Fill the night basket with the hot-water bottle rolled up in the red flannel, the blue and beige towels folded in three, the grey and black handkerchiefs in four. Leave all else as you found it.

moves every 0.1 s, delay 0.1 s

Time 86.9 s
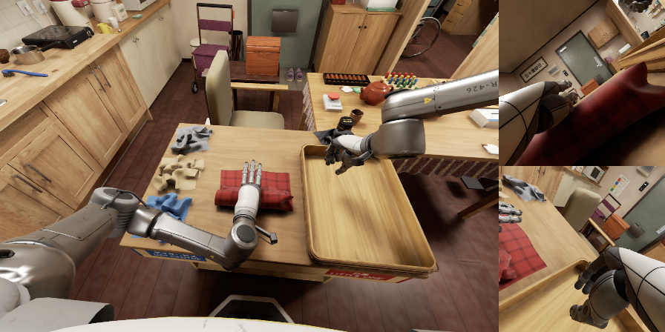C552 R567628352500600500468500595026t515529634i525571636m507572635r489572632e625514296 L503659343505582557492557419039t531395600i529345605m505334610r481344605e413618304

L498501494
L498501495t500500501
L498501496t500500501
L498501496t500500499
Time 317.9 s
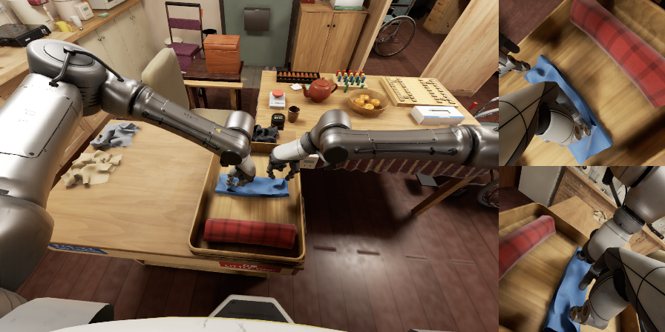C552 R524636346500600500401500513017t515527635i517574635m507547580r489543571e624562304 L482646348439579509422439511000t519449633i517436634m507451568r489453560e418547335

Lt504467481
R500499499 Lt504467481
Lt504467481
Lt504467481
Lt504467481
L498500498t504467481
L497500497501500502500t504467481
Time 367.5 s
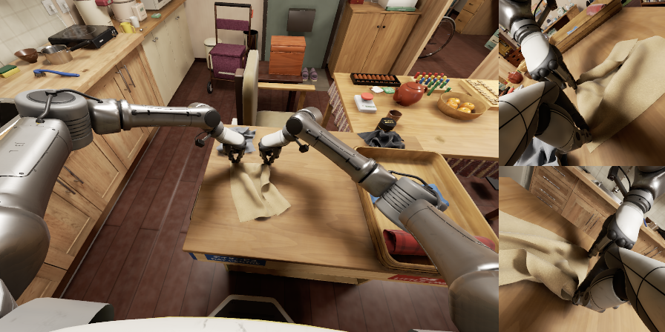C552 R518653377501600500401501513000t518547635i518556636m507547570r489545562e592606305 L485654380500600500400500499000t517458634i518444636m507452568r489453560e404565328

R503489500499500494500t505538479r500501499 L503492499t505462480
R503486501499500493500t505538479r500501499 L504490499t505462480
R503485500499500492500t505538479 L504489498t505462480
R503485501499500491500t505538479 L504488498t505462480e503493502
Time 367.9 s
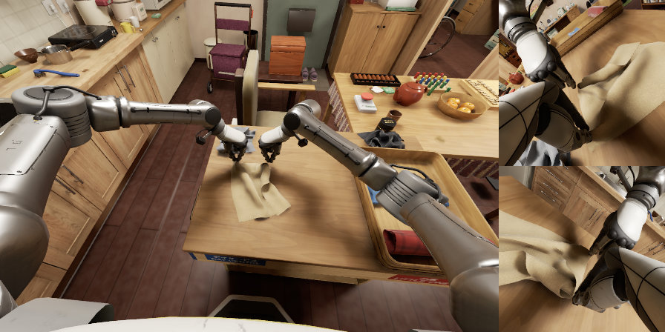C552 R519649378511599499401511513000t518547635i518556636m507548568r489546560e591601309 L487651380500600500400500499000t517458634i518444636m507452568r489453560e404563328

R503486501499500492500t505538479 L504489498t505462480e505494503
R503487500499500493500t501508497i502489497m500500502r500500502 L505490499t505462480
R503490499499500494500i502490497m500499504r500499504 L504493498t505462480
R502492500499500496500t501503498i501495498m500500502r500500502 L503494498t505462480
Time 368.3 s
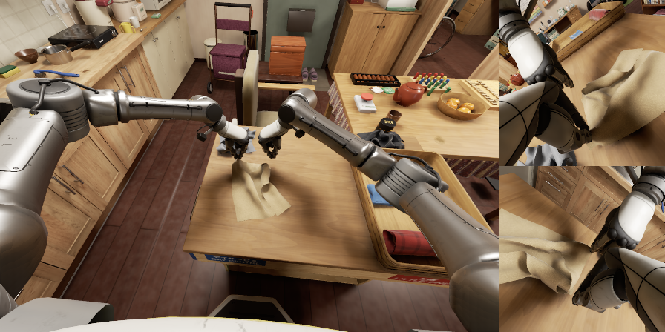C552 R521644379522597497403522513000t518545635i518556636m507548569r489546561e589596313 L488647380500600500400500499000t517458634i518444636m507452568r489453560e404560329

R501495500500500497500t501505497i500495498 L501495499t505462480
Rt502508496i501492497m500501498r500501498 L501497499t505462480
R500498499t501505498i501495499m500500497r500501497 Lt505462480
Rt501504498i501496499m500500499r500500499 Lt505462480
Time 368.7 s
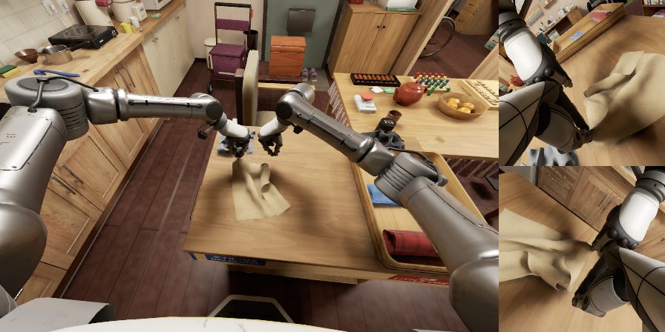C552 R522642379526597497404526513000t518544634i518556636m507549570r489546562e589595313 L489646380500600500400500499000t517458634i518444636m507452568r489453560e404559329

Rm500499502r500499502 Lt505462480
Rm500499504r500498503 Lt505462480
Rr500499503 Lt505462480
Rt501504499i501497499m500500502 Lt505462480
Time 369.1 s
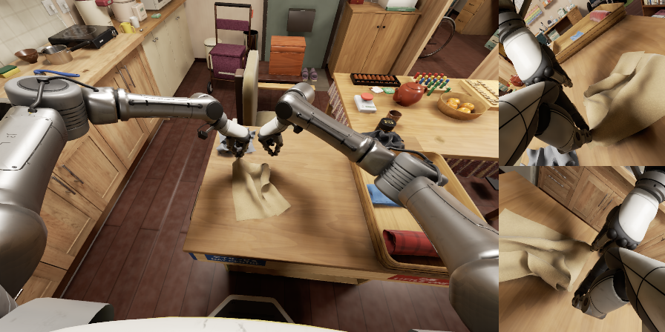C552 R521642379526597497404526513000t517544634i519556636m507547572r489545563e589595313 L489646380500600500400500499000t517458634i518444636m507452568r489453560e404559329

Lt505462480
Rm500500501r500500501 Lt505462480
R498499498500500502500t500500499i500502500m500500502r500499502 L498499499500500498500t505462480
R496499498500501504500t499491500i499510501m500500505r500499505 L495500500500499496500t505462480
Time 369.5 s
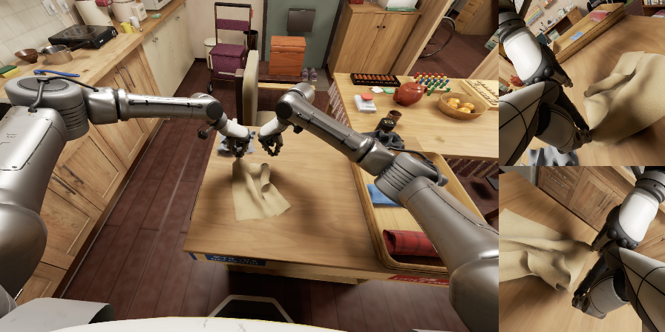C552 R521642379525597497404525513000t517543634i519557636m507547574r489545565e589595313 L489646380501600500400501499000t517458634i518444636m507452568r489453560e404560328

R494499498500501505500t498486500i498516501m500500506r500499506 L492503502500499494500t505462480
R492499498501501506500i497512500m500500505 L491504502500499493500t505462480
R490501497501502508500t499494500i498506499 L489504502500498491500t505462480
R489502496501502508500 L488505502500497490500t505462480
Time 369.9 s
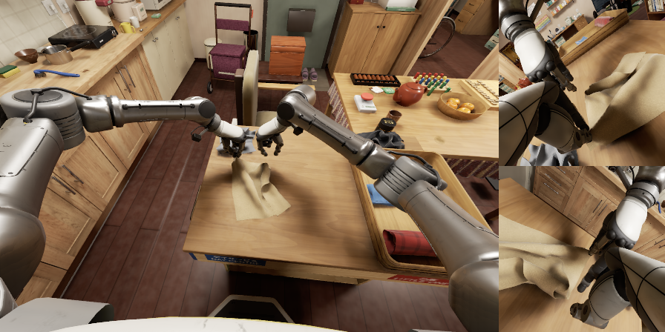C552 R517642378515599497402516515013t515530634i516571636m507547580r489544571e589598311 L485647381511599500401512497000t517458634i518444636m507452568r489453560e399566325

R489501496502502508500 L488506502500497490500t505462480
R489501497502502507500t500501500 L489506501501497491500t505462480
R489503497501502506500 L491506500501497491500t505462480
R490503497501502505500 L492506500500497492500t505462480
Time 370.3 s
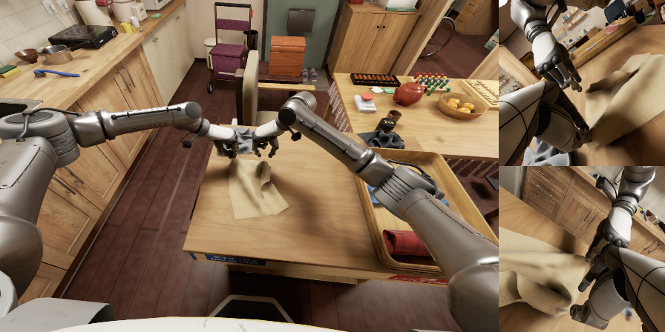C552 R512644377505600499402505518013t515531634i516571636m507547580r489544571e589603309 L481650382525597502404525493000t517458634i518444636m507452568r489453560e393575320

R491503497501501504500 L493505500500497493500t505462480
R493502497501501503500 L495503499501498495500t505462480e497512494
R495502498 L496502499501498497500t505462480e499507497
R497501498500500501500 L498502499500499498500t505462480e501506498
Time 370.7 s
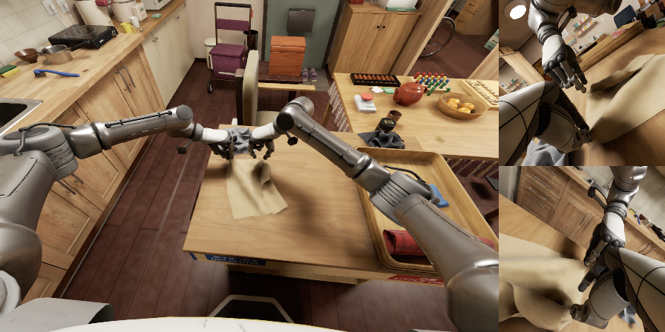C552 R508645377501600500402501520012t515531634i516571636m507547580r489544571e588605307 L479652383533594504406533489000t517458634i518444636m507452568r489453560e390579316

R498500498 L499500499500499498500t505462480e502505500
Lt505462480e503502502
Lt505462480
L501499499t505462480
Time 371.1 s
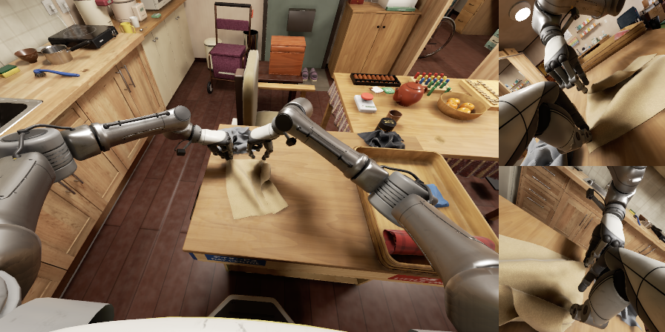C552 R507645377500600499402500519012t515531634i516571636m507547580r489544571e588605307 L478652383535594504407535489000t517458634i518444636m507452568r489453560e390580316

Lt505462480
Lt505462480
Lt505462480
R499500501 Lt505462480
R498501502500498500500 Lt505462480
R496502504501497500500 Lt505462480
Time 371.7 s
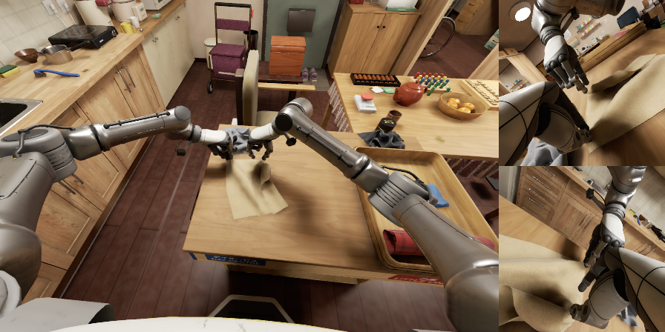C552 R507645377500600499402500519012t515531634i516571636m507547580r489544571e587605308 L478653383535594504407535489000t517458634i518444636m507452568r489453560e390580316

R495504506501496500500 Lt505462480
R494506506500495501500 Lt505462480
R493507506500495501500 Lt505462480
R494509505501497500500 Lt505462480
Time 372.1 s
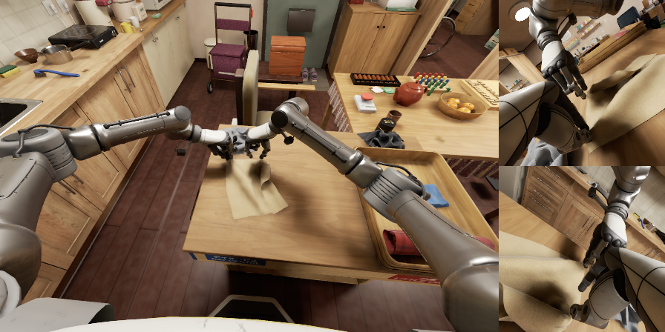C552 R505648380500600499401500512012t515531634i516571636m507547580r489544571e582603311 L478653383535594504407535489000t517458634i518444636m507452568r489453560e390580316

R495511504501498500500 Lt505462480
R497512502 Lt505462480
R498511500 Lt505462480
R499510499 Lt505462480
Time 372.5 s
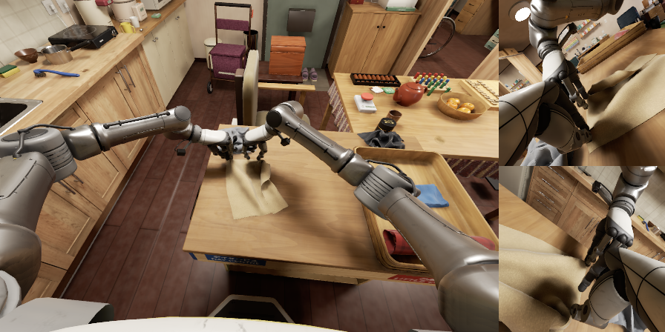C552 R502653382500600500400500510012t515531634i516571636m507547580r489544571e578604311 L479653383535594504407535489000t517458634i518444636m507452568r489453560e390580316

R500508499i500499500 Lt505462480
R501506499 Lt505462480
R501504499 Lt505462480
Ri500498499 Lt505462480
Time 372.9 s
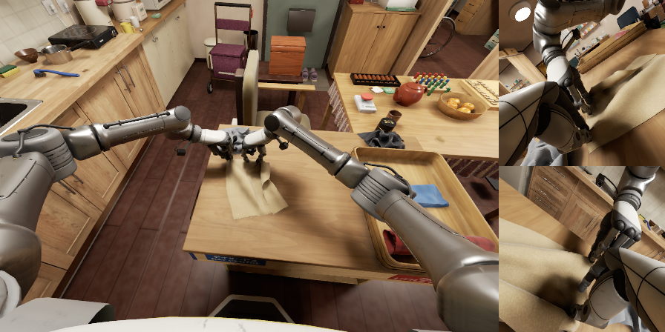C552 R502657382500600500400500510012t515531634i517571636m507547580r489544571e577605311 L478653383535594504407535489000t517458634i518444636m507452568r489453560e390580316

Rt500505499i500493498m500500499r500500499 Lt505462480
Rt500510498i501489497m500500496r500500497 Lt505462480
Rt501514496i502486496 Lt505462480
Rt500510497m500500497r500500497 Lt505462480
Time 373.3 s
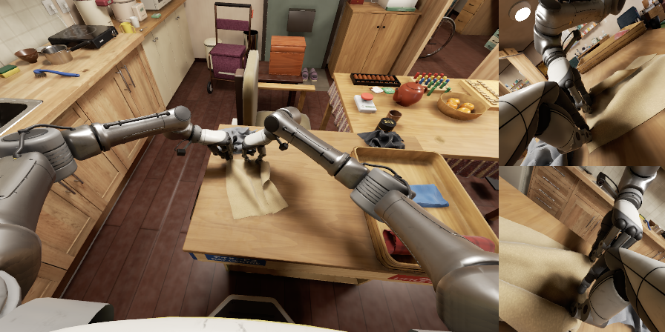C552 R502657382500600500400500510001t517537633i517562633m507547578r489544569e577605310 L478653383535594504407535489000t517458634i518444636m507452568r489453560e390580316

Rt500505499i501495499m500500497r500500497 Lt505462480
R501500499t500514495i502488495m500500497r500500497 Lt505462480
R501501499t502525488i505477487m500500497r500500497 Lt505462480
R500502499t502526488i505476487m500500497r500501497 Lt505462480
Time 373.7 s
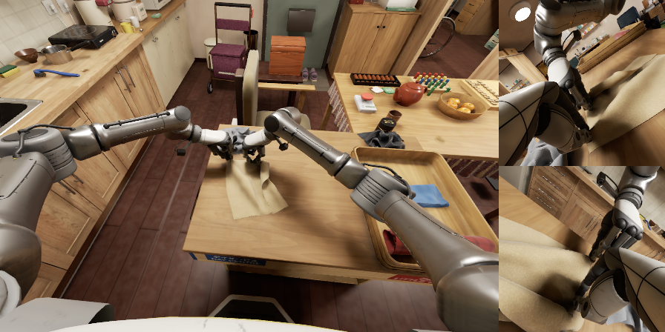C552 R502658382500600500400500510000t518544631i519555632m507547574r489544565e577605310 L478653383535594504407535489000t517458634i518444636m507452568r489453560e390580316

Rt502525488m500500497r500501497 Lt505462480
R501501498t498492504i498509504m500499508r500499508 Lt505462480
Rt499496504i499506504 Lt505462480
R501503499t499498503i499504503 Lt505462480
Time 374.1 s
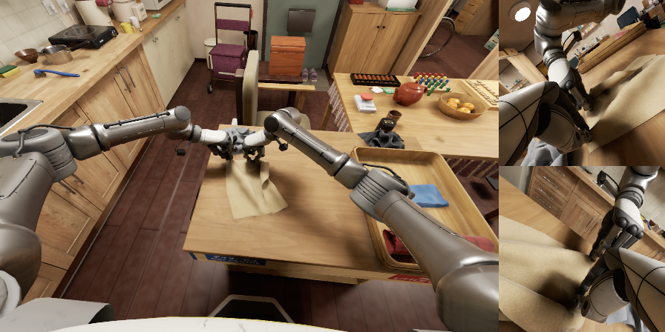C552 R502658382500600500400499510000t518544632i518558634m507546576r489543568e577605311 L478653383535594504407535489000t517458634i518444636m507452568r489453560e390580316

Rt500500502i500499502 Lt505462480
R501503499t500502501i500498501 Lt505462480
Rt500503501i500496500 Lt505462480
R501503499t501505500i501494498 Lt505462480
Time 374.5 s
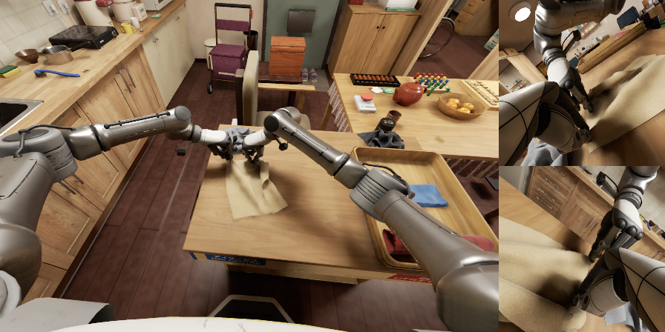C552 R502657383500600500400500510000t518545635i518557636m507547580r489543572e577605311 L478653383535594504407535489000t517458634i518444636m507452568r489453560e390580317

Rt501510496i502489496m500500499r500500499 Lt505462480
R501503499t503524489i505474489m500500497r500500497 Lt505462480
R501502499t505536480i508463479m500500496 Lt505462480
Rt505538479i508461477m500500496r500500497 Lt505462480
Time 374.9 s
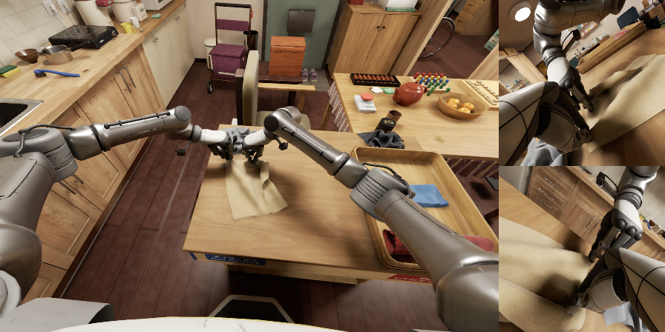C552 R502657382500600500400500510000t518546635i518556636m507547578r489543570e577605311 L478653383535594504407535489000t517458634i518444636m507452568r489453560e390580316

Rt505537479m500500497r500500497 Lt505462480
R501502498t505537479m500500497r500500497 Lt505462480
Rt505537479m500500497r500500497 Lt505462480
Rt505537480m500500497r500501497 Lt505462480
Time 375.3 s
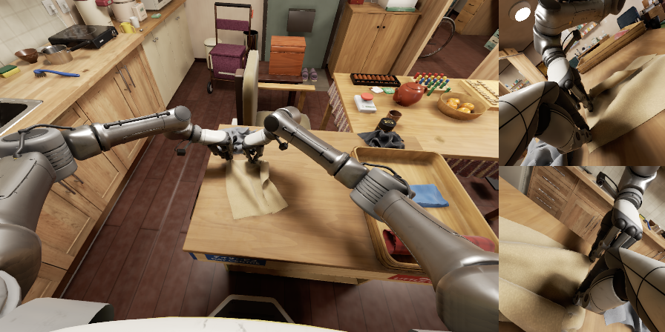C552 R502657382500600500400500510000t518547634i518556636m507547574r489543566e577605311 L478653383535594504407535489000t517458634i518444636m507452568r489453560e390580316

Rt505537480m500500497r500501497 Lt505462480
Rt505537480m500500497r500501497 Lt505462480
Rt505537479m500501497 Lt505462480
Rt505537479r500501498 Lt505462480
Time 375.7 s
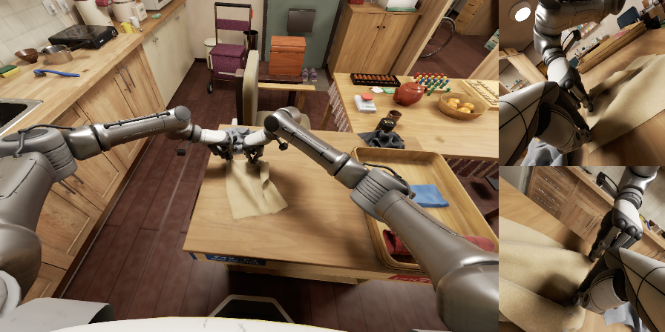C552 R502657382500600500400500510000t518547634i518556636m507547570r489545562e577605311 L478653383535594504407535489000t517458634i518444636m507452568r489453560e390580316

Rt505537479m500501498 Lt505462480
R501503498t505537480m500501499r500502499 Lt505462480
Rt505537480 Lt505462480
R501502498t505537480 Lt505462480
Rt505537480 Lt505462480
Rt505537480 Lt505462480
Rt505537479 Lt505462480
Rt505537479 Lt505462480
Rt505537480 Lt505462480
Rt505537480 Lt505462480
Rt505537480 Lt505462480
Rt505537479 Lt505462480
R501499498t505537479 L501497499500501502500t505462480
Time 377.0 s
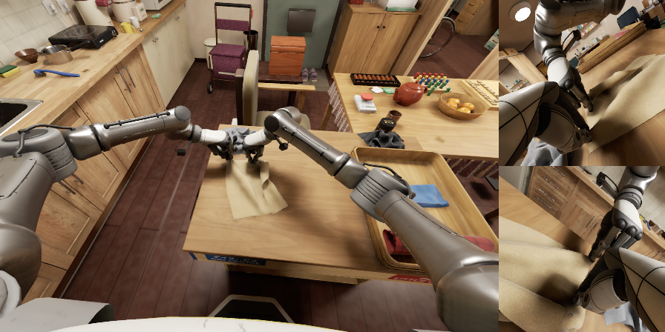C552 R502657382500600500400500510000t518547634i518556636m507549568r489547560e577605311 L478653383535594504407535489000t517458634i518444636m507452568r489453560e390580316

R501495498t505537480 L502494499500501503500t505462480
R502489498t505537480 L503490498500501504500t505462480
R503484498500499500500t505537479 L504487497500502504500t505462480
R505480497t505537479 L505485496500502505500t505462480
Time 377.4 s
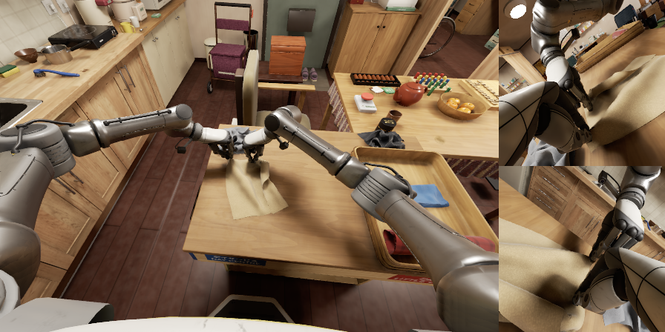C552 R502654382500600500400500510000t518547634i518556636m507549568r489547560e579604311 L479650382530595503405530490000t517458634i518444636m507452568r489453560e390575318

R504481497t505537480 L505486497500502505500t505462480
R503490498t502518493i504480492m500500501r500500501 L504491498t505462480
Rt502518493i503481492m500499502r500499502 Lt505462480
Rt501517494i503482493m500499503r500499503 Lt505462480
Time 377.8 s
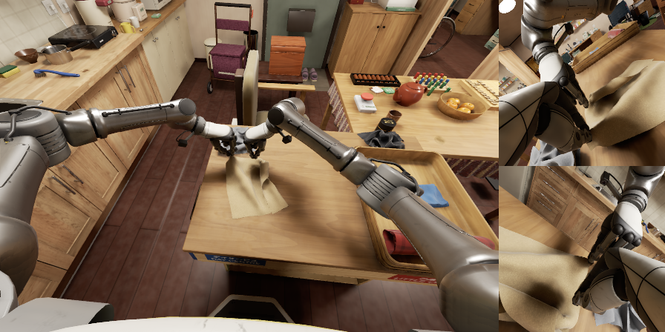C552 R503649381500600500400500509000t518546635i518556636m507548568r489547561e580603312 L480646382525597502404526492000t517458634i518444636m507452568r489453560e391571320

Rt500501499i500501500m500499505r500498504 Lt505462480
Rt500501499m500499507r500498506 Lt505462480
Rt500501499m500500507r500498506 Lt505462480
Lt505462480
